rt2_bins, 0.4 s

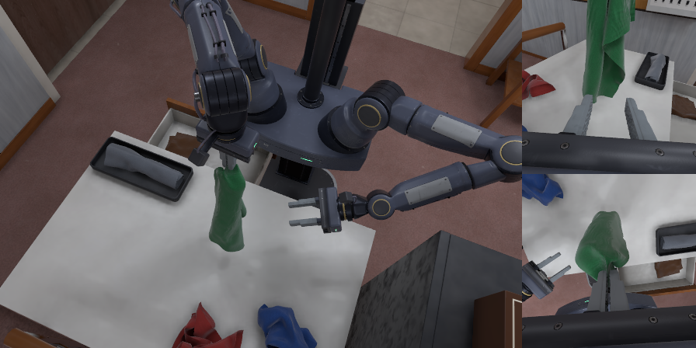R 448 -77 1257, 0 0 -100, -8 -100 0, 3. L 403 83 1014, 35 -88 -31, -93 -37 0, 41. Base. Camera 800 98 1940, -45 -13 -88, -36 93 5

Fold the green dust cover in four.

0 129 128 128 127 128 52 255 128 128 128 128 128 128 159 128 128 128
